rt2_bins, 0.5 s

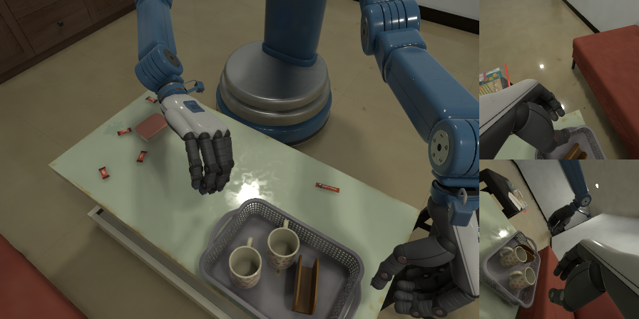R 918 348 675, 50 36 -79, -1 91 41, 31, tips 21 40 177, 30 93 178, 6 93 178, -18 94 173, -39 96 155. L 923 761 685, 42 -38 -82, 0 -91 41, 31, tips 21 -40 176, 30 -92 178, 6 -92 178, -18 -93 173, -39 -96 155. Camera 1206 648 1265, -50 -37 -78, -58 82 -2

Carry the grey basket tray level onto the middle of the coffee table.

0 128 128 93 128 128 128 197 128 128 128 128 128 128 128 128 128 128 128 128 128 128 128 128 128 93 128 128 128 197 128 128 128 128 128 128 128 128 128 128 128 128 128 128 128
